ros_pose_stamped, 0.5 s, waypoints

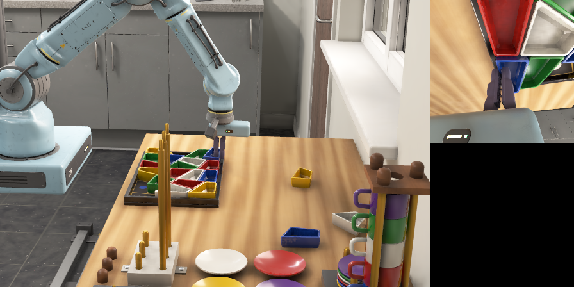R 556 36 42, -2 0 -100, -100 -2 2, 3. Base. Camera 633 -1724 678, -5 94 -33, 100 5 1
pose: {position: {x: 0.5563, y: 0.0356, z: 0.0421}, orientation: {x: 0.714, y: -0.700, z: -0.007, w: 0.009}}
gripper: {position: 0.0029}
base: {forward: 0.0000, left: 0.0000, turn_left: 0.000}

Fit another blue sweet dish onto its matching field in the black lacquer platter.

pose: {position: {x: 0.5559, y: 0.0360, z: 0.0352}, orientation: {x: 0.709, y: -0.705, z: -0.007, w: 0.008}}
gripper: {position: 0.0000}
base: {forward: 0.0000, left: 0.0003, turn_left: 0.000}
